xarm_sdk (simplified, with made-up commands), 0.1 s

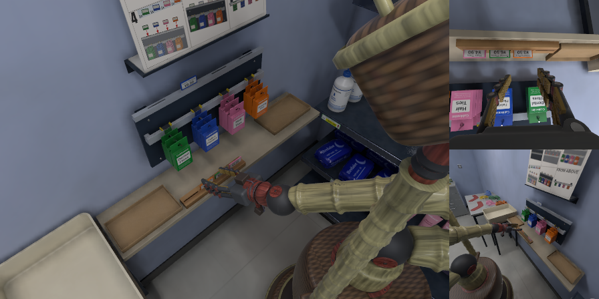R 393 358 117, 75 46 -47, -52 85 0, 64. Base. Camera -162 465 935, 62 -16 -77, -29 -96 -3
arm.set_servo_cartesian([393.2, 357.7, 116.7, 179.4, 61.9, -148.9])
arm.set_gripper_position(412)
base.move(0.0, 0.0, 0.0)

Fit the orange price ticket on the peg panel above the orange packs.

arm.set_servo_cartesian([395.6, 366.5, 85.9, 179.5, 61.9, -153.8])
base.move(-0.1, 0.1, 0.0)
